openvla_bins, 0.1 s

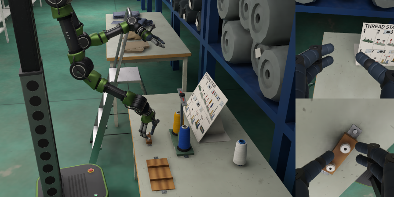R 5 203 1889, 2 90 43, -69 33 -65, 34, tips 0 -26 145, 12 25 146, -12 26 146. L 93 -348 2167, 83 48 28, 6 43 -90, 36, tips 0 27 146, 12 -26 146, -12 -26 147. Base. Camera 1802, -2 -90 -44

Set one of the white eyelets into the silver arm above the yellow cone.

128 131 130 128 128 128 55 128 130 128 128 126 128 128 126 128 128 128 128 128 128 128 72 128 128 128 128 128 128 128 128 128 128 128 128
